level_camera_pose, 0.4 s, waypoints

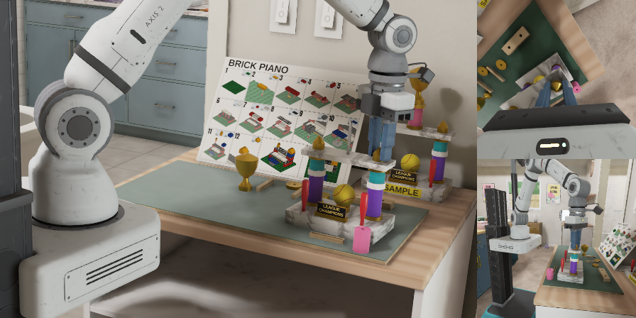R 287 398 1442, 0 100 1, 51 1 -86, 23. Base. Camera 568, 1 28 96, 100 -5 0
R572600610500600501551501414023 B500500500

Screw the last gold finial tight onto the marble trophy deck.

R572599610500600501563501422038 B501500500
